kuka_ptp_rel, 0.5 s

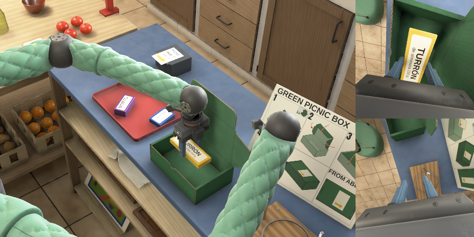R joints 89 82 -75 96 -81 101 -64, 674 -667 252, 3 15 -99, 99 -17 0, 40. L joints 90 -9 -89 72 89 -90 -18, 722 -374 119, 0 0 -100, 99 -17 0, 54. Torso joints 642. Base. Camera -130 -1064 1260, 55 49 -68, 67 -74 2

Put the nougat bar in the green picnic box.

R: PTP_REL {A1 -0.10, A2 0.05, A3 -0.07, A4 0.10, A5 -0.03, A6 -0.18, A7 0.02}
L: PTP_REL {A1 -3.84, A2 0.02, A3 -3.17, A4 -0.33, A5 -2.83, A6 3.64, A7 -0.14}
L: GRIP(44.4)
SET_torso({t1 2.0})
